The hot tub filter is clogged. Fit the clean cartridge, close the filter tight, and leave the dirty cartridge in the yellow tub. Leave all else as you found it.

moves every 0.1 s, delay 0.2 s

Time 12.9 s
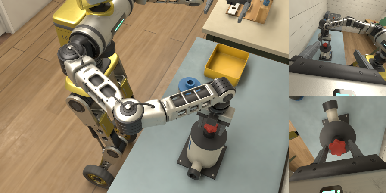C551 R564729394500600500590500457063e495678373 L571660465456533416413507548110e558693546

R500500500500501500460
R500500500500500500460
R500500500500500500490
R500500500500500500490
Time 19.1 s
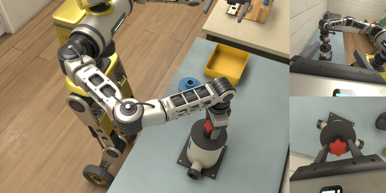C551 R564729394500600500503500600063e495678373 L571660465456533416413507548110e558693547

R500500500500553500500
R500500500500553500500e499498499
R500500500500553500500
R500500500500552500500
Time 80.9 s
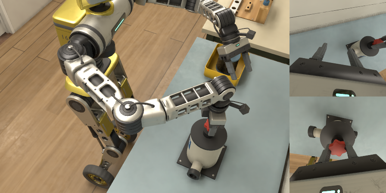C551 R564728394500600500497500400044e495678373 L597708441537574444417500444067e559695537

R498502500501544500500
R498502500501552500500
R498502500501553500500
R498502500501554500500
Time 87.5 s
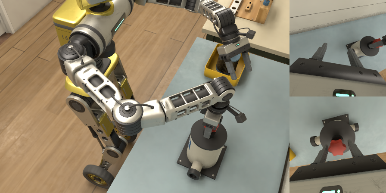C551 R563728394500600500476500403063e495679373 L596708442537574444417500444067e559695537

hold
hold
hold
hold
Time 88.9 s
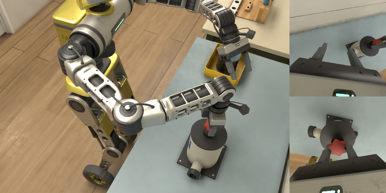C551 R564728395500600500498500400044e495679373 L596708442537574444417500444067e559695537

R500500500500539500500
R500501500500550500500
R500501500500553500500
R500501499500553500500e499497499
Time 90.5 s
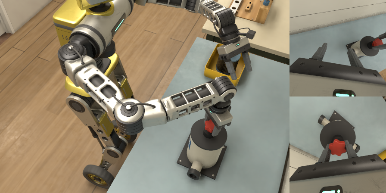C551 R564728395500600500479500598044e496679373 L596708442537574444417500444067e559695537

R498501500500552499500
R498501500500552499500
R499501500500553499500
R499501500500553499500
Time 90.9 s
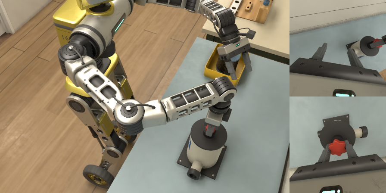C551 R564728394500600500556500583044e496680373 L597708442537574444417500444067e559695537

R499501501500553499500
R499501501500553499500
R499501501500552500500e498499499
R499501501500552500500
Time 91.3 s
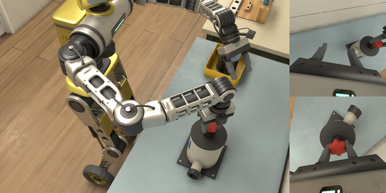C551 R564728394500600500599500517044e496680373 L596708442537574444417500444067e559695537

R499501501500551499500
R500501501500535500500
R500501501500514500500
hold
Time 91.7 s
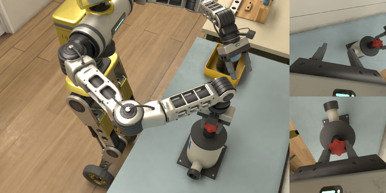C551 R564728394500600500587500450044e495680373 L596708442537574444417500444067e559694537

hold
R500501501500500500519
hold
hold
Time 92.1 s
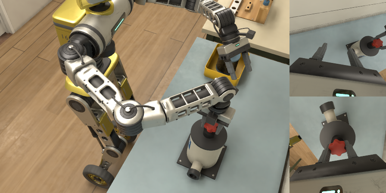C551 R564728394500600500585500448049e495680373 L596708442537574444417500444067e559694537

hold
R500499500500491499500
R500499500500471500500
R500500499500454500500
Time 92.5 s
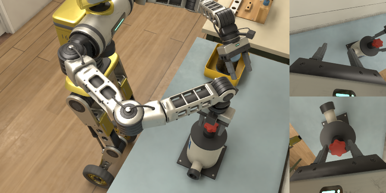C551 R564728395500600500588500452063e495680373 L596708442537574444417500444067e559694537

R500500500500448500500
R500500500499447500500
R500500500499447500500
R500500500500447500500
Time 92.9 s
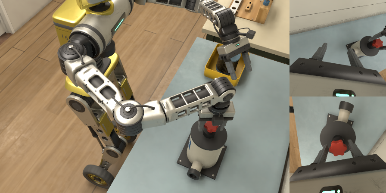C551 R564728395500600500597500525063e495680373 L596708442537574444417500444067e559694537

R500500500500447500500
R500500499500448500500
R500500500500448500500
R500500500500447500500
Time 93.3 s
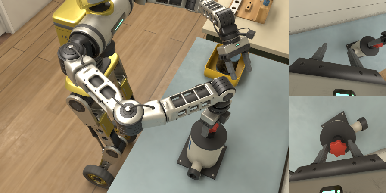C551 R564728395500600500549500587063e495680373 L596708442537574444417500444067e559694537

R500500500500447500500
R500499500500447500500
R500499500500447500500
R500500500500447500500
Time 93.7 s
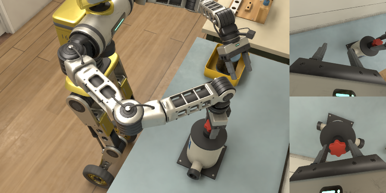C551 R564728395500600500471500596063e495679373 L596708442537574444417500444067e559694537

R500501500500448500500
R500500500500448500500
R500500500500447500500
R500500500500447500500
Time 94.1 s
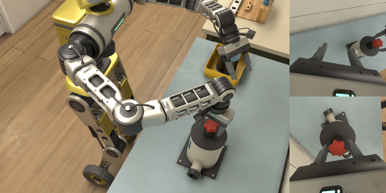C551 R564728395500600500411500546063e495679373 L596708442537574444417500444067e559694537

R500500500499447500500
R500500500499447500500
R500500500500447500500
R500500500500448500500
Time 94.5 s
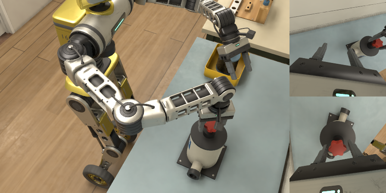C551 R564728395500600499406500467063e495679373 L596708442537574444417500444067e559694537

R500500499500448500500
R500500500500447500500
R500500500500447500500
R500500500499456500500
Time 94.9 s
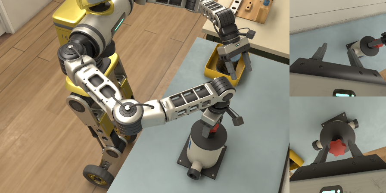C551 R564728394500600500458500409063e495679373 L596708442537574444417500444067e559694537

R501500500499476500500
hold
R500500500
hold
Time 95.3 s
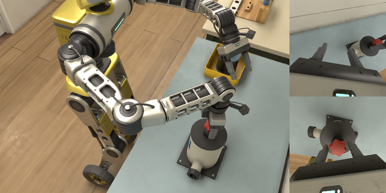C551 R564728395500600500498500400063e495678373 L596708442537574444417500444067e559694537

R500500500500500500460
R500500500500500500460
R500500500500500500460
R500500500500500500490
R500500500500509500490
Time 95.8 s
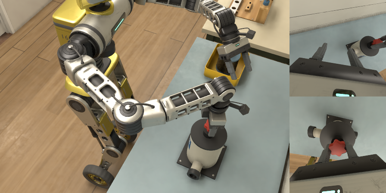C551 R564728394500600500498500400044e495678373 L596708442537574444417500444067e559694537

R500500500501530500490
R500500500501546500500
R500500500501552500500
R500500500501553500500
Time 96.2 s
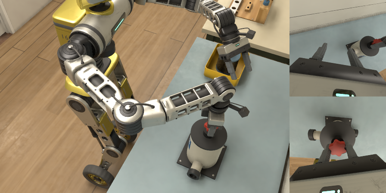C551 R564728395500600500469500405044e495679373 L596708442537574444417500444067e559694537

R500500500501553500500
R500500500501553500500e499497499
R500500500501553500500
R500500500501553499500
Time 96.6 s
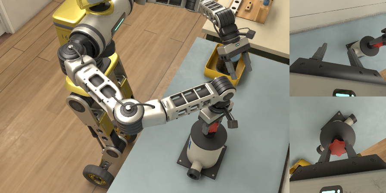C551 R564728395500600499410499457044e496678373 L596708442537574444417500444067e559695537

R500500500501552499500
R500500500501552499500
R500500500500553499500
R500500500500553499500
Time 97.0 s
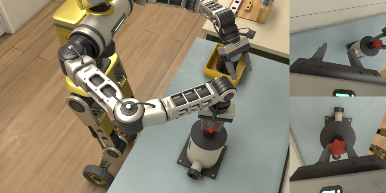C551 R564728395499600500406499534044e496678373 L596708442537574444417500444067e559695537

R499500499500553499500
R499500499500553499500
R499500500500553499500
R499500500500553499500
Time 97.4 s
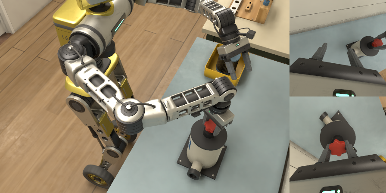C551 R564728395499600500460499592044e496679373 L597708442537574444417500444067e559695537

R499500500499553499500
R499500500499553499500
R499500500499553500500
R499500500499553500500
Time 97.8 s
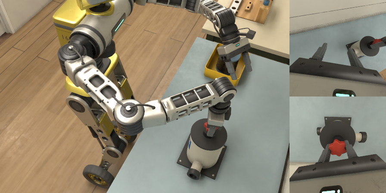C551 R564728395500600501539500592044e496680373 L596708442537574444417500444067e559695537

R499500500499552500500
R499500500499552500500
R499500500499553500500
R499500500500553500500
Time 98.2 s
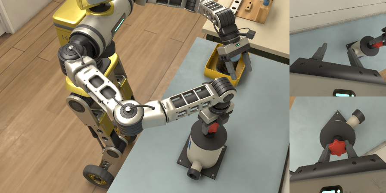C551 R564728394500600501593500536044e495680373 L596708442537574444417500444067e559695537

R499500500500553500500e501498500
R499500500500545500500
R499500500500524500500
hold
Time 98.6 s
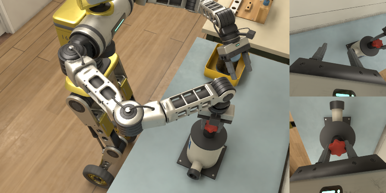C551 R564728394500600500591500459044e495680373 L596708442537574444417500444067e559694537

hold
R500500500500500500519
hold
hold
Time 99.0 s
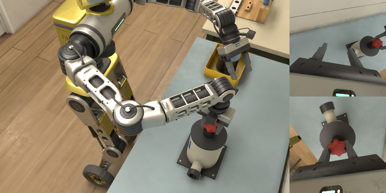C551 R564728394500600500585500448044e495680373 L596708442537574444417500444067e559695537

hold
R500500500500498500500
R500500500500482500500
R500500500500461500500
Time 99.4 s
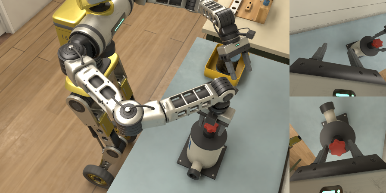C551 R564728394500600500585500448063e495680373 L596708442537574444417500444067e559695537

R500500500500450500500
R500500500499447500500
R500500500499447500500
R500500500500447500500
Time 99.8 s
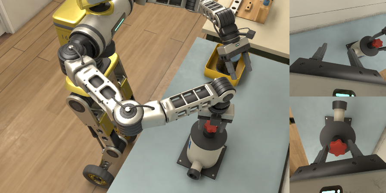C551 R564728394500600500600500504063e495680373 L596708442537574444417500444067e559695537

R500500500500447500500
R500500500500447500500
R500500500500448500500
R500500500500448500500
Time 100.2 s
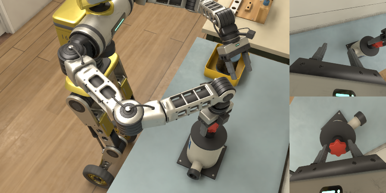C551 R564729394500600500566500575063e495680373 L596708442537574444417500444067e559695537

R500500500500447500500
R500500500500447500500
R500500500500447500500
R500499500500447500500
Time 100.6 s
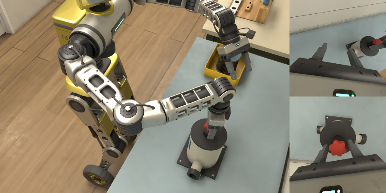C551 R564729394500600500491500600063e495679373 L596708442537574444417500444067e559695537

R500499500500447500500
R500500500500447500500
R500501500500448500500
R500500500500448500500
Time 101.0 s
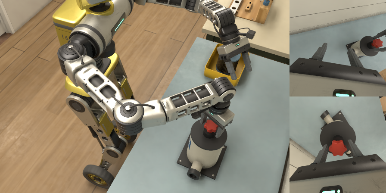C551 R564728394500600500422500563063e495679373 L596708442537574444417500444067e559695537

R500500500500447500500
R500500500500447500500
R500500500500447500500
R500500500500447500500
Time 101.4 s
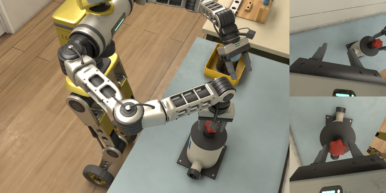C551 R564728394500600500401500487063e495679373 L596708442537574444417500444067e559695537

R500500500500448500500
R500500500500448500500
R500500500500447500500
R500500500500448500500
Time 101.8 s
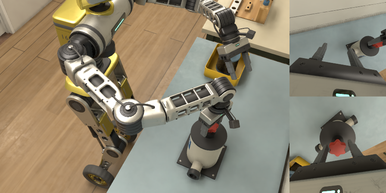C551 R564728395500600500440500420063e495679373 L596708442537574444417500444067e559695537

R500500500500465500500
R500500500500487500500
hold
hold
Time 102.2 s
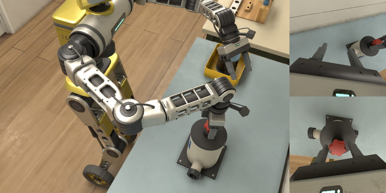C551 R564728395500600500497500400063e495679373 L596708442537574444417500444067e559695537

R500500500500500500460
R500500500500500500460
R500500500500500500460
R500500499500500500490
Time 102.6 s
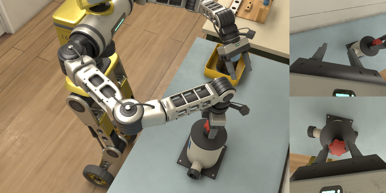C551 R564728395500600500498500400044e495679373 L596708442537574444417500444067e559695537

R500500500500509500490
R500500500500529500490
R500500500500546500500
R500500499500552500500
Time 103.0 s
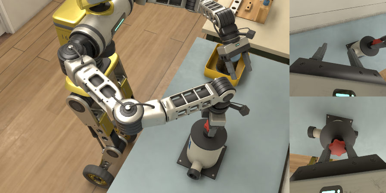C551 R564728395500600500486500401044e495679373 L596708442537574444417500444067e559695537

R500500499500553500500
R500500499500553500500e499496499
R500500499500553500500
R500500499500553500500
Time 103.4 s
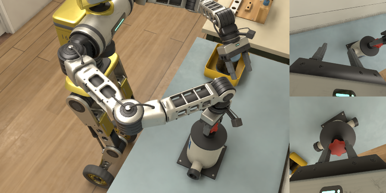C551 R564728395500600500420500439044e495678373 L596708442537574444417500444067e559695537

R500500499500553500500
R500500499500553500500
R499500499500553500500
R499500499500553500500
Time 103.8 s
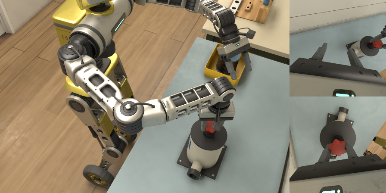C551 R564728395500600500401500515044e495678373 L596708442537574444417500444067e559695537

R499500499500553500500
R499500499500553500500
R499500499500553500500
R499500499500553500500
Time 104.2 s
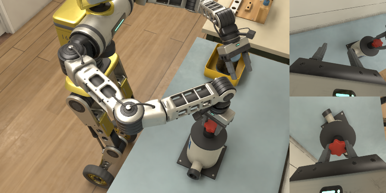C551 R564728395500600500443500582044e496679373 L596708442537574444417500444067e559695537

R499500499500553500500
R499500499500553500500
R499500500500553500500
R499500500500553499500
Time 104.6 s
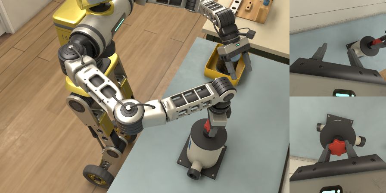C551 R564729394500600500519500598044e496679373 L596708442537574444417500444067e559695537

R499500500500552499500
R499500500500552499500
R499500500500553499500
R499500500500553499500
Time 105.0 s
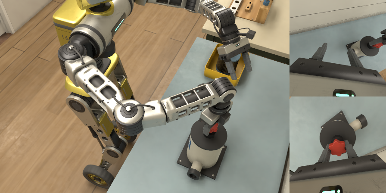C551 R564729394500600500584500554044e496680373 L596708442537574444417500444067e559695537

R500500500500553499500
R500500500500553499500
R500500500500545499500
R500500500500524500500
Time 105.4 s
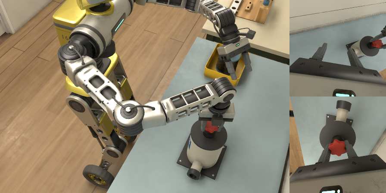C551 R564729394500600500597500477044e496681373 L596708442537574444417500444067e559695537

hold
hold
R500500500500500499519
hold
